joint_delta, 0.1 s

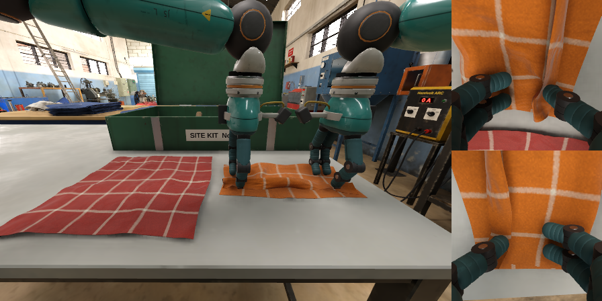R joints 91 70 -65 115 83 -85 65, 474 -206 18, 3 0 -100, 100 0 3, 32, tips 0 -26 145, 12 23 147, -12 23 146. L joints 113 34 -83 95 -94 82 -94, 473 -27 18, 3 2 -100, -100 -1 -3, 29, tips 0 24 146, 12 -22 147, -12 -22 147. Torso joints 369. Base. Head 0 20. Camera 186 0 172, 94 0 -34, 0 -100 0

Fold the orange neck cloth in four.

R509506487507503508506509t500492500i500504500m500504500 L501501500507499500507509t500508500i500497500m500496500 T499 E500500
